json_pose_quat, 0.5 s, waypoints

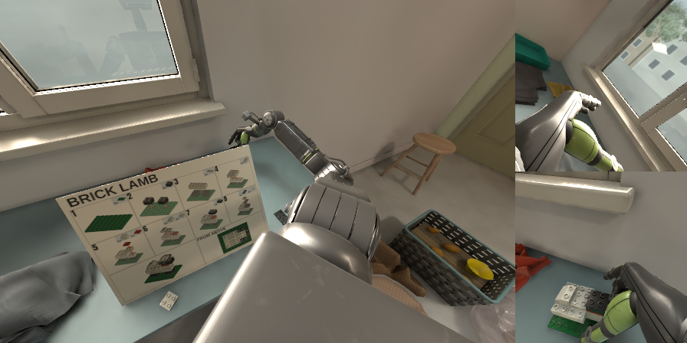R 463 -546 826, 26 48 -84, 88 -48 0, 68, tips 15 -9 124, 15 105 124, 7 44 73, -10 40 65, -22 39 56. L 510 202 1087, 62 -77 -12, -78 -62 -2, 96, tips 15 12 123, 21 -106 124, 4 -106 125, -13 -107 122, -28 -104 102. Head -59 44. Camera 63 -72 1282, 37 -61 -70, -86 -52 0
{"right": {"position": [0.463, -0.546, 0.826], "rotation": [0.143, -0.824, -0.490, -0.244], "gripper": 0.068, "thumb": [0.015, -0.009, 0.124], "index": [0.015, 0.105, 0.124], "middle": [0.007, 0.044, 0.073], "ring": [-0.010, 0.040, 0.065], "little": [-0.022, 0.039, 0.056]}, "left": {"position": [0.510, 0.202, 1.087], "rotation": [0.279, 0.672, -0.331, 0.601], "gripper": 0.096, "thumb": [0.015, 0.012, 0.123], "index": [0.021, -0.106, 0.124], "middle": [0.004, -0.106, 0.125], "ring": [-0.013, -0.107, 0.122], "little": [-0.028, -0.104, 0.102]}, "head": [-1.028, 0.768]}

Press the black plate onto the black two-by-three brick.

{"right": {"position": [0.459, -0.543, 0.842], "rotation": [0.141, -0.825, -0.489, -0.245], "gripper": 0.049, "thumb": [0.015, 0.004, 0.123], "index": [0.015, 0.092, 0.126], "middle": [0.007, 0.043, 0.074], "ring": [-0.010, 0.040, 0.066], "little": [-0.021, 0.039, 0.059]}}
